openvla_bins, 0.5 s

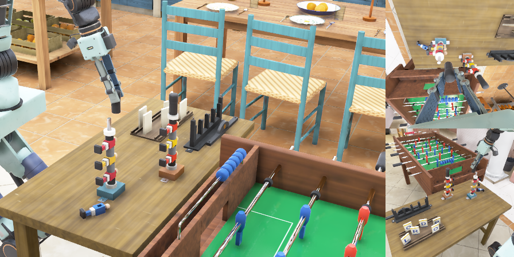R -222 -102 1576, 30 88 36, 18 -42 89, 28. Base. Camera 931, 4 -90 -44

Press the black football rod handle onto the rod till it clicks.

115 132 110 127 128 127 0 128 128 128
